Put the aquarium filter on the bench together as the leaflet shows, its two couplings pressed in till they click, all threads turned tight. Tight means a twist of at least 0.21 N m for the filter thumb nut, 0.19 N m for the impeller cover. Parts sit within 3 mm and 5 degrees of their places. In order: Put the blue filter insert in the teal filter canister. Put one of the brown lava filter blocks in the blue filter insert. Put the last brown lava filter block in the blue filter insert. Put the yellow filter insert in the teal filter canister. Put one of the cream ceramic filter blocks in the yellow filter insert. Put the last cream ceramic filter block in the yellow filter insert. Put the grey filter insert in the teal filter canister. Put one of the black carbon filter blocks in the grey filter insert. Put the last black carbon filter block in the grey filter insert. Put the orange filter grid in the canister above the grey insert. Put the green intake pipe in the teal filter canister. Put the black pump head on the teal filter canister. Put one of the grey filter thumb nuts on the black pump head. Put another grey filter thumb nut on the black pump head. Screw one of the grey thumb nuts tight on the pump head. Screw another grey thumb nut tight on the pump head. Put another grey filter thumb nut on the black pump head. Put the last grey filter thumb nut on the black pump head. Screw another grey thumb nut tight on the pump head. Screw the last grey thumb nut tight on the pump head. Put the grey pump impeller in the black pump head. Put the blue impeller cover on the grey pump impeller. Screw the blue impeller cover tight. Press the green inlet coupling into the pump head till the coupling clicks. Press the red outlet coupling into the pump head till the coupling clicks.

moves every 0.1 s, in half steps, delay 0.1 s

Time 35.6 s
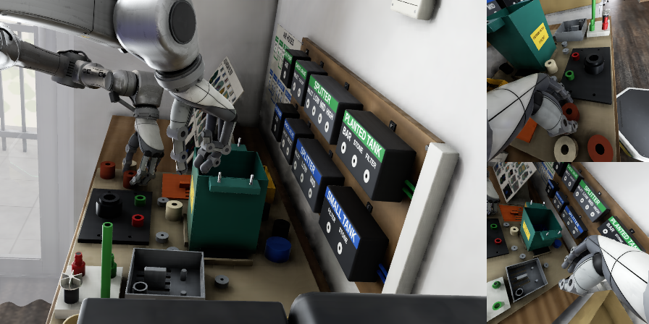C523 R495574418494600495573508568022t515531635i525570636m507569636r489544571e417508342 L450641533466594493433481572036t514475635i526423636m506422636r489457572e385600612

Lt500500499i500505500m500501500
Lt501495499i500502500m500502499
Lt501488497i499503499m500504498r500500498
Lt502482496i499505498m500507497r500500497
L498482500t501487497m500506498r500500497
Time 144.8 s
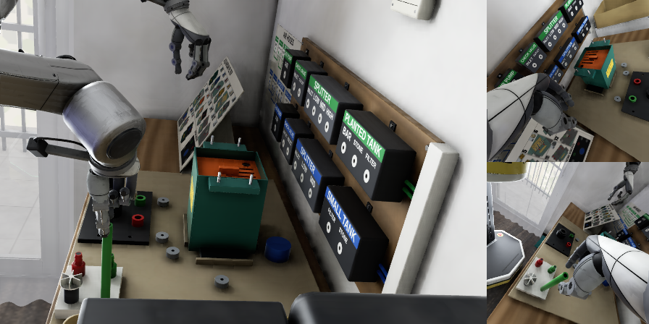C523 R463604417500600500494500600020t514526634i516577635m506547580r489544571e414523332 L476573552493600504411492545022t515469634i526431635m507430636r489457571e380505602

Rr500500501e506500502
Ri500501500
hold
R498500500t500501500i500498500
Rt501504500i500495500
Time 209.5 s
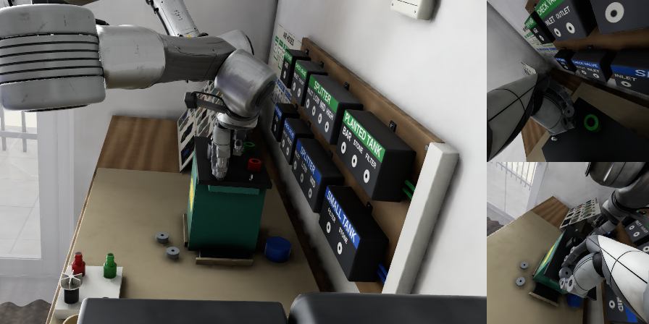C523 R506596464499600498504502600019t516533634i525569635m507567635r489543567e457529372 L515596513499600501463501407019t516468634i526433635m507432635r489457568e442517544

R498496502502570498500t501520493i498489497m500491497r500501497 L496496504498570498500t502479493i498509497r500500497
R498496502500562498500t502522493m500492497r500501497 L498498504498562500500t502479494r500499497
R496498502500558498500t501521493r500501497e481448529 L498498504498560500500t501481494m499510496r500499497e478506555
R494498502500564498500t501521493e502510496 L498498504498566500500t501482494i499508497r500499497
R496498502500572498500t501519494i499491497m500493497r500501498e523556475 L498498502498572500500t501483495m499509497r500499498
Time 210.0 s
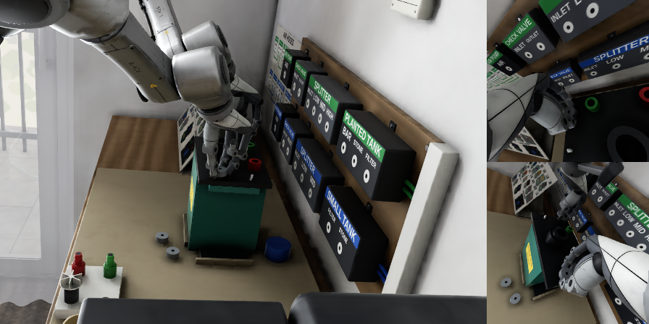C523 R505596464499600499563501577019t516533634i525568635m506567635r489545562e447507376 L515596513500600501414500449019t516468634i525433635m507432635r489456563e436516562

R500498500500578498500t501517495m500493498 L498498502498578500500t501483495i499508498r500499498
R500498502500592498500t501516495i499492498m500494498r500502499 L498498502498592500500t501480494i499509498m500510496r500499499
R498498502500602498500t500516495 L498498504498602500500t501480493i499509497r500499499e474520553
R498498502500596498500t500515496i499493498m500495498 L498498504496594500500t501481494
R500498502498582500500t500514496i499494498 L498498502496582498500t501483495i498508497m500509496
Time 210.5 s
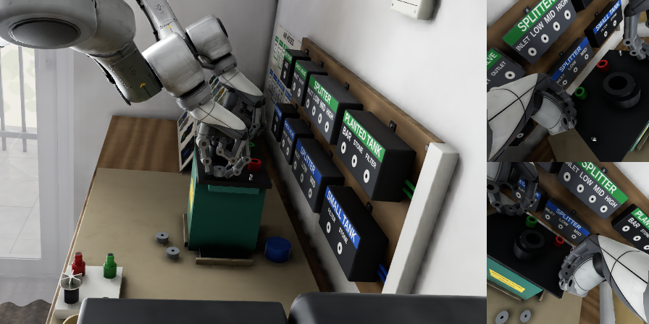C523 R505596464500600501600500505019t516532634i526568635m507567635r489547560e452513380 L515596513499600501405499530019t516468634i526433635m507432635r489454560e428519578

R500498500498576500500t500513496m500496498e515486587 L500498500498576498500t501484495i498507498e507542518
R500498500498580500500t500513497i499496499m500497499 L500498498500578500500t501483495e523592525
R500498500498584500500t500513497 L500496500498582502500t501481494i499508497e537626517
R500498500498590500500t500516495i499494498m500496498 L500498502498590502500t501479493m499510496
R498498500498602502500t500515495e509504604 L498498500500602502500t501480494
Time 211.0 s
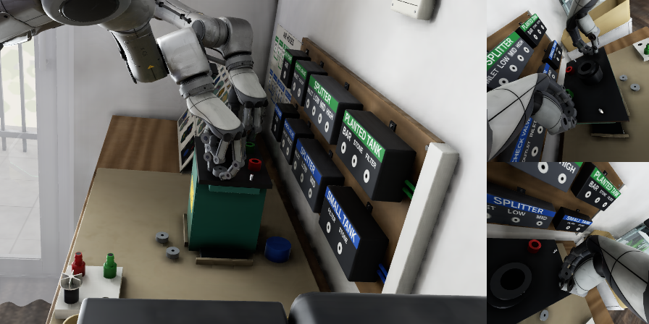C523 R506596464501600501575500433020t515532634i526568635m507567635r489547560e456509401 L515596514500600501452499588019t516468634i526433635m507432635r489454560e431536585

R498498498498606502500t500513496i499495498 L498498498500606502500t501480493i498510497
R498498498498598502500t500515495i499494498e505518590 L498498498498598502500t501479493
R496498500498574502500t501520493i498491497m499493497e496508576 L496498498500574502500t501480493m500511495
R496496500498536502500t501522493m499492497 L496496496500538502500t501480494
Rt501522493i498490497 Lt501480494
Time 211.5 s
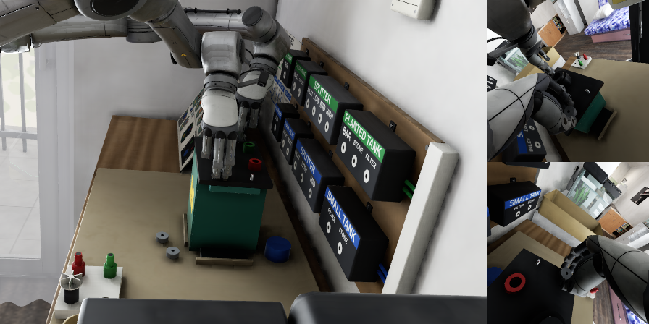C523 R506596464501600500503500400019t516533633i526568635m506567635r489547560e456510424 L515596514501600499532500595019t516468634i525432635m506432635r489454560e444549568

R496498498500502500500t501521493 Lt501482494i499509497m500510496
Rt501521493i499489497 Lt500486496i499507498m500507497r500499500
Rt501521493 Lt500486496
Rt501521493 L496498498t500486496
Rt500520493 Lt500485496
R496496496t500520494 L496498496t500485496
Rt500519494i498490497m500493498 L496498496502500500500t500485496
Rt500519494 Lt500485495
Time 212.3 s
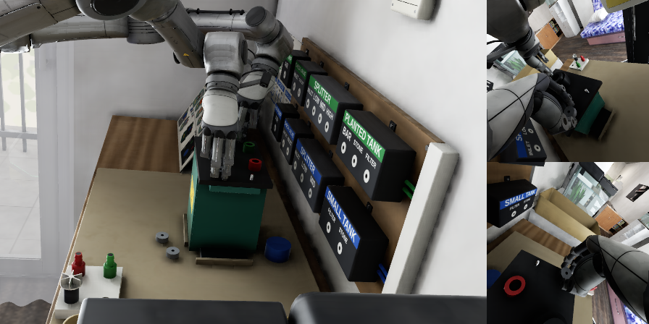C523 R506596464500600499501499400018t516533634i526568635m506567635r489547560e456510425 L515596514500600499533500594020t515468634i525433635m507432635r489453560e445549566

Rt500517495i498491497m500494498 Lt500485495i499506498
Rt500515495i498492497m500495498 Lt500485496
Rt500512497i499494498m500497499 Lt500488497i499505499m500506498
Rt500505499i500498500m500499500 L496496498t500495499i500502499m500502499
R496496496500498500500t500501500i501500500m499500500 L496496498500498500500t500500499i500499500m500499500
R496496496500496500500t500500499i500501500m500501500 Lt500501500
R498496498500492500500 L496496498500492500500i500499500m500499500
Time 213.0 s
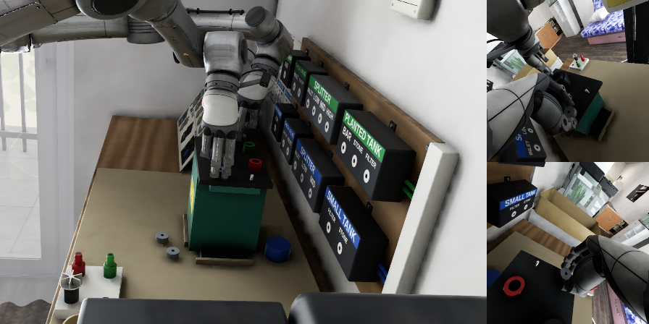C523 R506596464500600499502499400021t515531634i527569635m506567635r489547560e456510425 L515596514500600500532500595022t515470634i526432635m507431635r489453560e445549566

R498496498500468500500t500500499i500501500m500502500 L496494498500466500500i500499500m500499500
R498494498502438500500t500498500i500503500m500503500e493482466 L498494498500438498500t500501500i500497500m500498500
R496494498502412500500t499497500i500504500m500504500 L496494500500412498500m500498500
R496496498500396500500 L496494500500396498500e446460572
R496498498500398500500t500499500m500503500r500499503 L496496498498398498500i500499500m500498500r500501503
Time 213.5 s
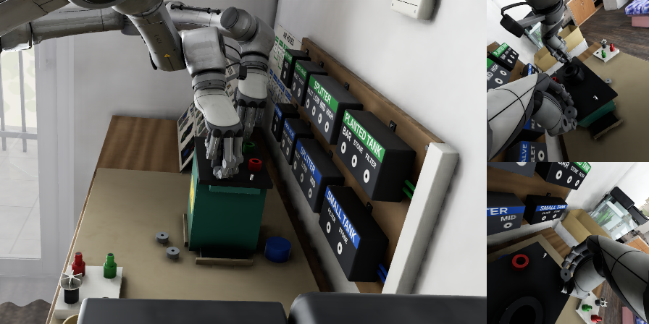C523 R506595464500600499552499415028t515528633i526573635m506571635r489547560e454506417 L515595514499600502479498598027t515472634i526429635m507429635r489453560e438546578

R498498496502406500500r500497506e495498412 L498498496498406498500r500502504
R498500496502410500500t500500501i499500500r500497507 L498498496498412498500i500499500r500502505
R498500498502412500500r500498506 L498498498498414498500i500499500m500499500r500501505
R498500498504414502500r500500505e491524408 L496500498498414496500r500501505e502504498
R498498498504406502500r500500503 L498500498500406496500i500499500r500501505
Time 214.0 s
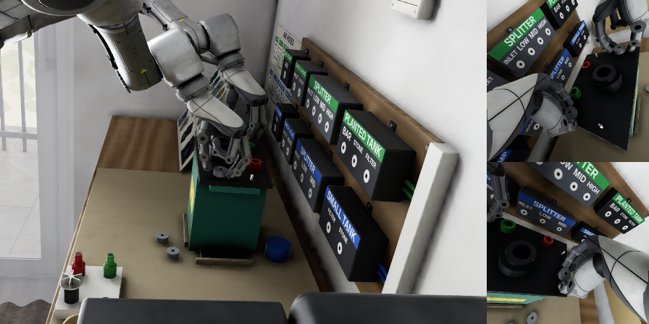C523 R506595464500600498598499478030t515527634i526574635m506574635r489543568e452506394 L515595514499600500416499554028t515472634i526428635m507427635r489455566e428532586

R496500498502396500500e487530412 L498500500500396498500
R498498496504402500500m501500500 L500496498500402498500
R498498496504414502500e487506464 L500496496502414498500
R498498498502422502500e486480500 L498500500502420500500
R500496502502430500500e496490506 L498498502502428500500
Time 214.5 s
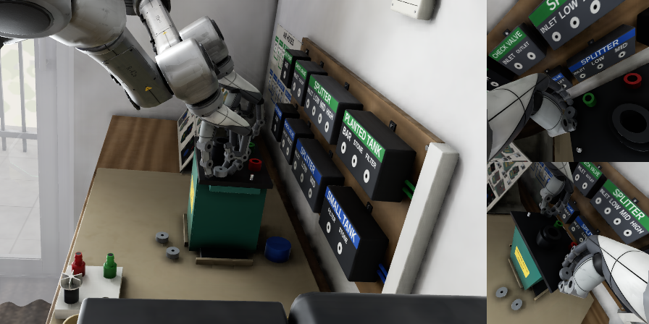C523 R505596463499600498574502568030t515527634i525574635m507574635r489543571e448510375 L515595513500600499407500462029t515472634i526427635m507426635r489456571e435532577

R502494504504436500500e519542481 L496498502504434500500
R500498502502438500500e535590461 L498498500504438500500e528486433
R498500496500434500500 L500498498502434500500
R496498496500422502500 L498498500502420502500
R494498502500410502500 L496498500502410502500e529488401
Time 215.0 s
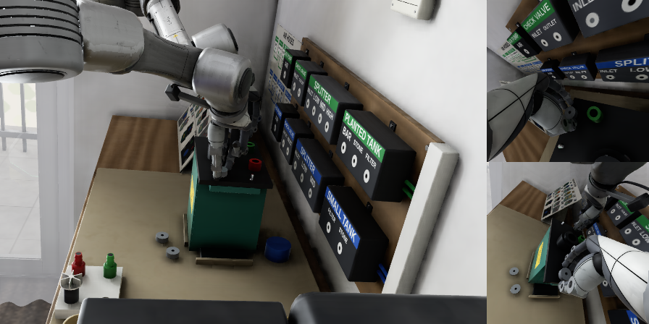C523 R506595463501600499519501598030t515527634i525574635m507574635r489543571e452521370 L515595513501600499449500414029t515472634i526427635m507426635r489456571e442529561

R496502502500408502500 L496502502502410502500e520466385
R496502502500414502500 L496500502502414500500e512466382
R496502502500444502500 L496498500502444500500
L496494500502480500500e505500462
hold
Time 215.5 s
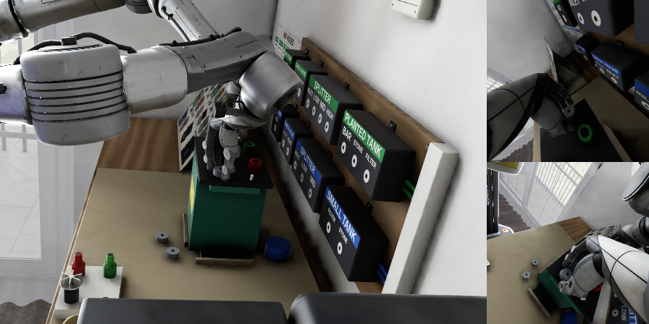C523 R505596463500600501453499588030t515527634i525574635m507574635r489543571e462538378 L515596513500600500514500401029t515472634i526427635m507426635r489456571e447523538

R496496502498500500500
L498498502
hold
R498500502 L500500502
R498500504 L500498506
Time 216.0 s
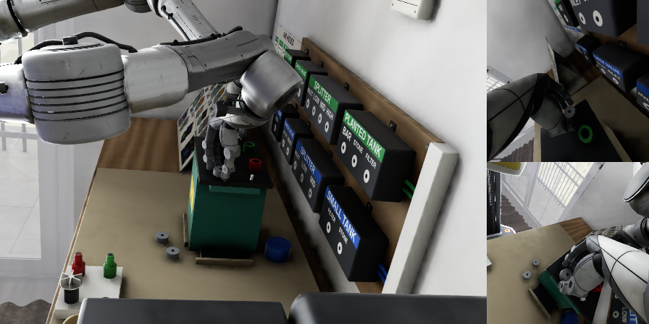C523 R505596463500600500453500588030t515527634i525574635m507574635r489543571e462538379 L515596513500600500514500401029t515472634i526427635m507426635r489456571e447523536

R498500506
L498498504
hold
R498498500
Rt500503500i500498500m500498500 Lt500499500m500501500
Rt501506500i500495500m500495500 Lt501496500i500503500m500505500
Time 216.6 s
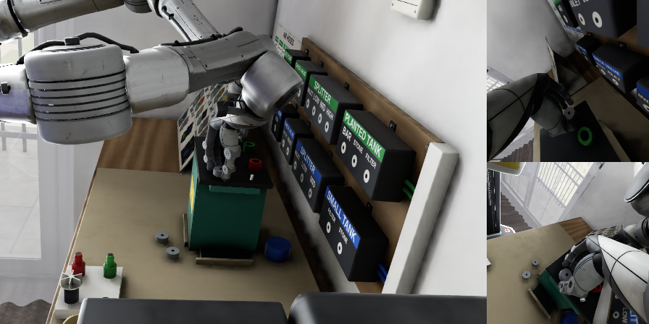C523 R506596464500600500453500588030t515527634i525574635m507574635r489543571e463539379 L515596514500600500514500401029t515472634i526427635m507426635r489456571e447523536

R498498500500502500500i500495500m500495500 L496498500
R496498500500504500500t500504499i500499500m500499500 L496498500500502500500t500501500i500503500m500504500
R496498502500508500500t501510497i500498499m499498498r500500498 L496498502500510500500i500503500
R496496504498534500500t501517495i499494498m499494497r500500497 L496498504500536498500t500495499i500501500m500503499
R496496504498564500500t502522492i499492497m499491496r500500497e475466463 L496498502498564498500t501488498i499502499m500505498r500500497
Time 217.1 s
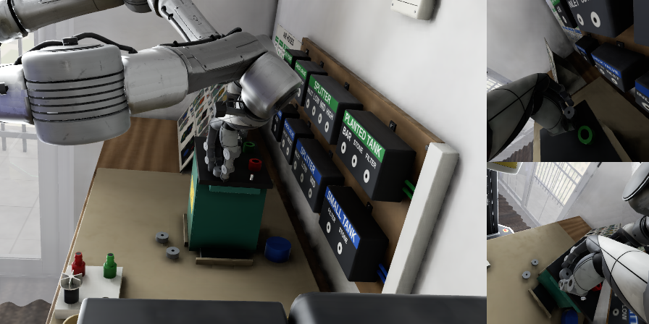C523 R506596464500600500456500590022t515531634i525569635m507570635r489543570e462538378 L515596514500600500511501401024t515471634i526430635m507431635r489456571e446522537

R496496504500584498500t502521493r500500497 L496498502498582500500t501483496i499504499m500507497
R496496504500594498500t502522493i499492498m500490497r500500497e459426471 L496498504500592500500t501483495i499505498m499509496r500500497
R498496504502588498500t502521494r500500497 L496498504500588500500t501482494i499506498m499511495r500500497
R498496504502576498500t501521493r500501497 L496498506498576500500t501481493i499506498r500500497e474498567
R498496502500570498500t501521493r500501497 L498498506498568500500t501481494r500500497
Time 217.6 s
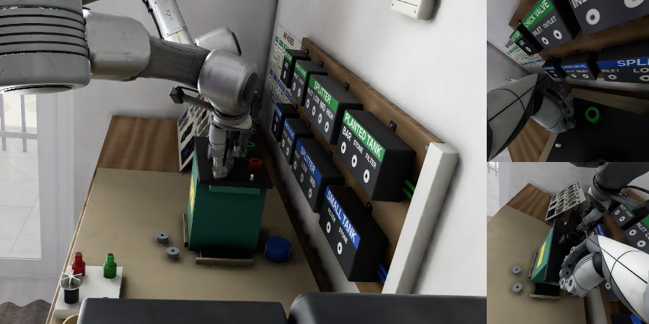C523 R506596464499600499528501596019t516533634i526568635m507569635r489544565e453522370 L515596513500600501441501420019t516467634i525432634m506431635r489456567e440518555

R496498502500570498500t501520493m500491496r500501497e492480506 L498496504498570498500t501481494r500499497
R496498502500574498500t501519494e512530488 L500496504498576500500t501481494r500499497
R498496502500582498500t501518495i498493498m500492497r500501498 L500498504498582500500t501481494r500499497
R498498502500592498500t501518495 L498498504498592500500t501481494r500499498e468520569
R498498502498602498500t501518495r500502499 L498498506498602500500t501481494
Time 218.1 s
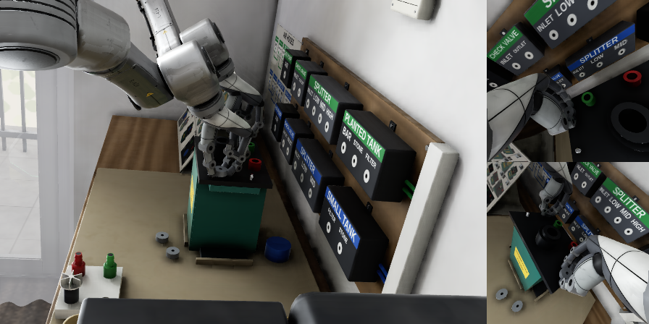C523 R506596464499600500584501554019t516533634i526568635m507569635r489545561e451518372 L515596513499600501402500478019t516467634i524433634m506432635r489455562e432519573

R500496500498598498500t501516495i499493498m499492497 L498498504498598500500t500481494r500499499
R500498500498588498500t500515495i499494498m499493497e521482585 L500498504496586498500t500481494
R500498498498580498500t500514495i499495498 L502498502496578498500t500481494e503532516
R500496498496580500500t500514496m500494498 L502496500498578500500t500481494e519578521
R500496498496584500500t501517495i499493498m500492497 L502496500500582500500t500481494e533618517
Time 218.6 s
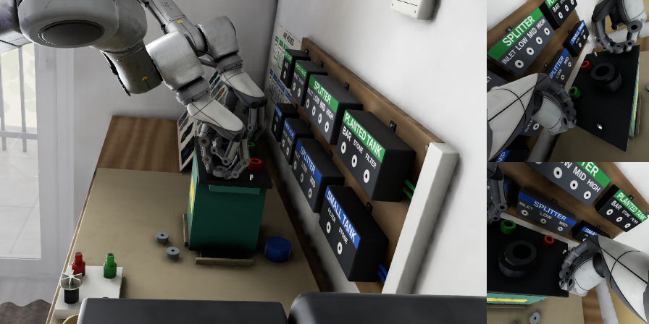C523 R506596464500600501596500471020t516533634i525568635m507569635r489547560e456514390 L514596514500600501420500560019t516467634i525433634m506432635r489454560e427524583

R500498500498588500500t501521493i499491497m500490496e511496592 L502498502500588500500t500481494e544626495
R498498498498598500500t501522493e507498600 L500498502500598502500t500481494
R498498496498604500500t501522492i498491497m499489496 L500498500500606502500t499481494
R498498496498600502500t501522492e501510592 L500498498498602502500t499482494
R496498498498582502500t501523492e489496588 L500498496500582504500t499483494
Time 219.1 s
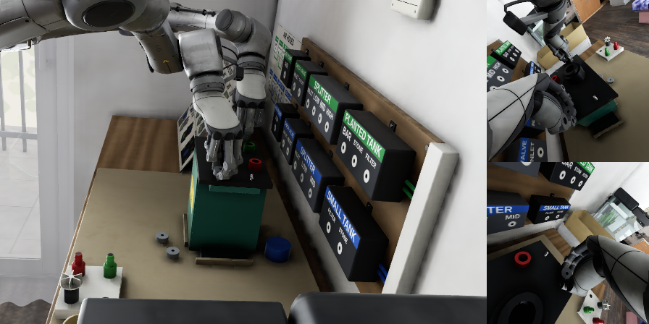C523 R506596464501600501547500412019t516533634i526567635m507569635r489547560e458513414 L515596514501600501485499599019t516466634i525432634m506431635r489454560e438549578

R496496498498544500500t501523492m500490496 L498498496500544502500t499483494i499507498m500512495
Rt501522493 Lt499483494
R496496498t501522493i499490497 L498496496502502502500t499483494
Rt501522493 Lt499483494
Rt501521493 Lt498482494
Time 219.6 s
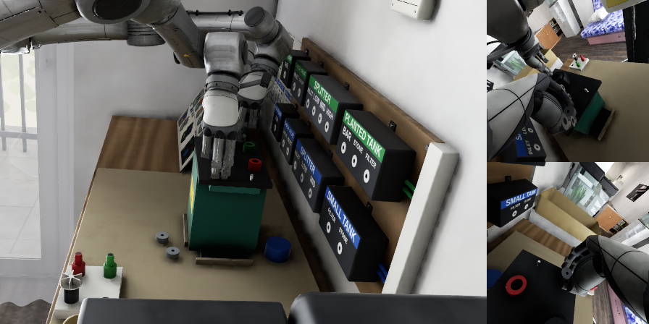C523 R506596464500600499501499400019t516533634i525568635m506569635r489547560e457512425 L515596514500600500533500594019t516466633i525432634m507431635r489454560e445551566

Rt500514496i499494499m500493498 Lt499488497i500504499m500508498
Rt500503499i499499499m500498499 Lt500497500i500501500m500502500
R496496498500498500500t500499500i500501500m500501500 L498496498500498500500t500501500i500499500m500499500
R496496498500496500500 L498498498500496500500
R496496498500486500500i500501500m500501500 L498496498500486500500t500500499i500499499
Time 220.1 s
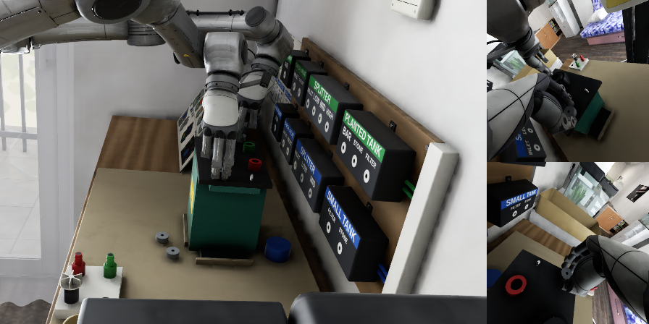C523 R506596464500600499502499400022t515531634i526569635m507570635r489547560e457511425 L515596514500600500533500594021t516468634i525431635m507430636r489454560e445551566

R498494498500458500500t500500499e495488482 L498494498500458500500t500501500i500499500m500499500
R498494498502430500500t500498500i500503500m500503500 L498494498500428500500t500501500i499499500
R496494498502408500500t500498500 L496494500500406498500i499499500m500499500e447476580
R496496498500396500500t500498500i500501500 L496496498500396498500
R496498498500400500500i500501500r500498504e495494414 L496498496498400498500
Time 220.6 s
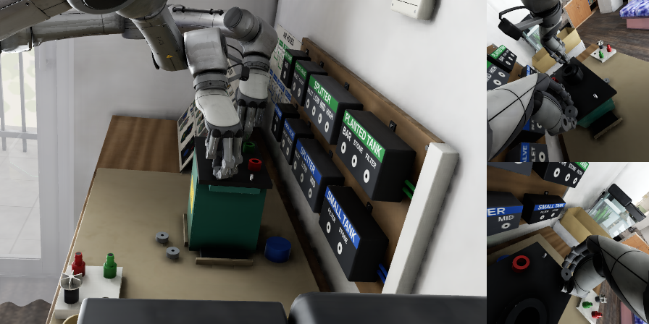C523 R506595464500600499548499413027t515529634i526572635m507573635r489547560e455507415 L515596514500600501484499599025t515469634i525428634m507428635r489454560e437547580

R498500496502406500500r500499505 L498498496496408498500i500501500
R500500498502410502500r500499506e493510408 L498500498498410498500
R498500498504410502500i500501500r500499506 L496500498498410498500t500501500m500499500r500501501e492484504
R496500498504408500500r500499505 L496498498498408498500r500501503e508510494
R496500498504400500500r500498504 L498500498500400498500i500501500
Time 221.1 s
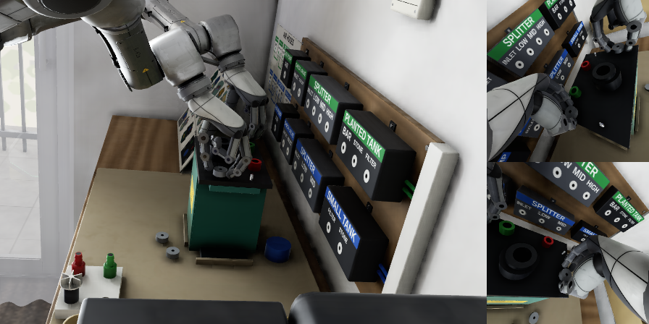C523 R506595465499600498599500484029t515528634i526573635m507573635r489545567e453507392 L515595514499600500413499549026t515470634i525429634m507428635r489454560e428537587

R498500498502396500500r500499502e485526419 L500500498502396498500
R500498496504406500500 L500498498502406498500
R498498496504416502500e485494476 L500496498502416498500i501500500r500501501
R498498498502424502500 L498498500502424500500
R500494502502432500500e506512496 L498498502502430500500r500500501e534490435
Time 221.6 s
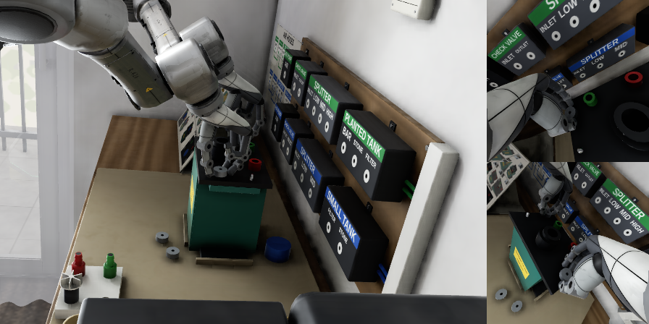C523 R505596464499600498575502567029t515528634i526573635m507573635r489543571e448510375 L515595514500600499407500463027t515471634i525430634m507427635r489455563e436536577

R500496502502436500500e525566471 L498500502502434500500t500501500i500499501r500500502e530482433
R498500500502436500500e539604463 L498498500502434500500i500498501m500499500r500501504
R498500498502426500500e545618477 L500498498502424502500e532496423
R498498498500412502500 L498500498502410502500e529474399
R496500500500406502500 L496500500502406502500e520452383
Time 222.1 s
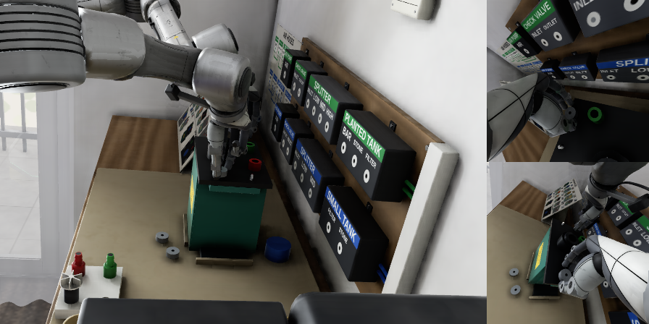C523 R506595464501600499518501598030t515528634i526573635m507573635r489543571e454527369 L515596514501600499449499414029t515472634i526428635m507426635r489456567e444533561

R496502502500406502500 L496498504502408502500r500500502e514454376
R496502502500430502500 L496496502502430500500i500499500e509476400
R496500504500468502500 L496494500502466500500r500500502
R496500502498492502500 Lr500500502
R496498502
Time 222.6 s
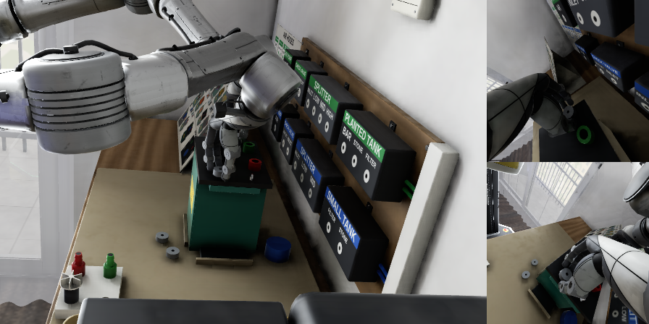C523 R505596464501600501453499588030t515528634i526574635m507573635r489544571e463541378 L515596514500600500514500401029t515472634i526427635m507426635r489457570e447524537

hold
L498500502
hold
L496500502
hold
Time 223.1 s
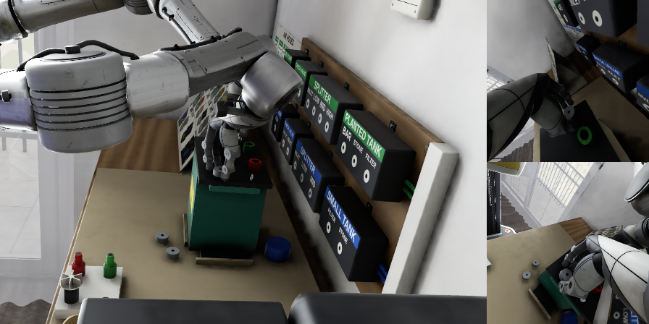C523 R505596464500600500453500588030t515528634i526574635m507573635r489544571e463541379 L515596514500600500514500401029t515472634i526427635m507426635r489457571e447524537

hold
hold
Rt500503500i500498500m500496500 Lt500498501i500503500m500504500e500498490
R498498500500502500500t501504500i500496500m500495500 L498498502500502498500t500497501i500505500m500505500
R498498500500504500500m500495500 L498496500500504498500t501496500i500505500m500505500e498494488
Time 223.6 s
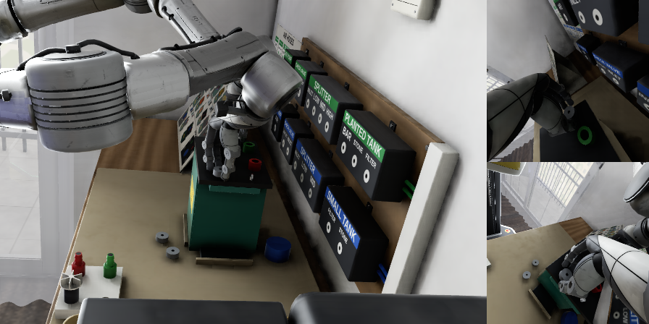C523 R505596464500600500453500588027t515529634i526572635m507571635r489544571e463540379 L515596514500600500514500401027t515471634i526428635m507428635r489457571e447523537

R496498502500510500500t500499500i500496500 L498496500500508500500t500497499i500500499m500501499e494490488
R496498502500534498500t500506498i499499499m500497498r500500499 L496496502500534500500t501491497i499502499m500503498r500500498e492484512
R498498502500564498500t501513497i499497499m500495498r500500497 L496498502500564500500t501486496i499505498m499506497r500500497
R496496502500582498500t501514497i499496499m500494498r500500497 L496496504500582500500t501485496i499507498m499507497r500500497
R496496502500590498500t501515496i499494498m500493497r500500497e463434469 L498496504500590498500t501484495i499508498m500508497r500500497
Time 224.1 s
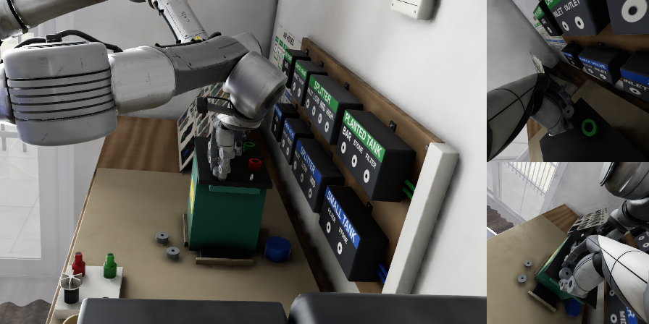C523 R506596464500600499486501599020t516532633i525569635m507568635r489544569e460537373 L515596514500600500480500402020t516468633i525431635m506431635r489457569e444518540

R496496502500588498500t501516495i499493498m500492496r500500497 L498496504498586498500t501482495i499509498m500508497r500500497e477500585
R496496502502578498500t501518495i499492498m499491496r500500497e470420509 L498496504498578500500t501481494m500508497r500500497
R496496504502572498500t501519494i499491497m499490496r500500497 L498496504498574500500t501479493i499510497m500510496r500499497
R494496502500576498500t501520493i499490497m499489496r500501497e496490502 L498496504498576498500t501479493r500499497
R496498502500582498500t501520493r500501497 L498496502498582498500t501479493r500499497
